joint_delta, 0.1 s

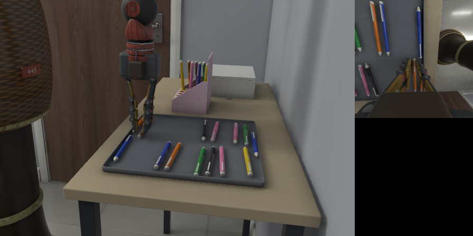R joints -6 43 28 102 1 7 82, 500 52 42, -1 0 -100, -97 -24 1, 17. Torso joints 420. Base. Camera 893 -656 347, -36 87 -34, 92 39 2

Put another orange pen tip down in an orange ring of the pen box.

R500513504490501491499500 B500500500
